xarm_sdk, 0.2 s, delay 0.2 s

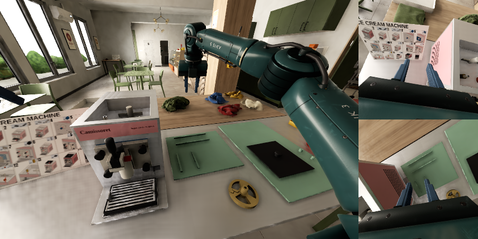R 638 -184 376, 25 -7 -97, -27 -96 0, 33. L 512 380 413, 64 0 -77, 0 -100 0, 45. Base. Camera 118 -18 532, 85 -18 -50, -20 -98 0
right.set_servo_cartesian([637.9, -183.5, 376.3, -179.8, -15.2, -15.6])
right.set_gripper_position(253)
left.set_servo_cartesian([512.3, 380.0, 413.3, -179.9, -39.9, -0.2])
left.set_gripper_position(345)
base.move(0.0, 0.0, 0.0)

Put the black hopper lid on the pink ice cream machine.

right.set_servo_cartesian([606.9, -257.0, 341.9, -178.9, -17.8, -8.9])
right.set_gripper_position(299)
left.set_servo_cartesian([512.3, 380.0, 413.3, -179.9, -40.0, -0.1])
base.move(-0.1, 0.0, 0.0)
